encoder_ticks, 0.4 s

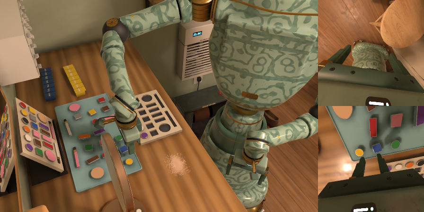R joints 76 57 -86 93 106 -93 109, 489 -343 852, -2 0 -100, -71 -71 1, 35. L joints 17 8 -45 94 52 -118 85, 346 59 686, 0 0 -100, 0 -100 0, 110. Torso joints 320. Base. Camera 1029 -32 1651, -67 -25 -70, -36 93 1
2917,2696,1074,3103,3253,991,3291,35,2242,2133,1533,3122,2634,708,3019,110,320,0,0,2048

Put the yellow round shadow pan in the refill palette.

2913,2619,1081,2997,3242,999,3259,35,2242,2133,1534,3122,2635,708,3019,110,320,0,0,2048
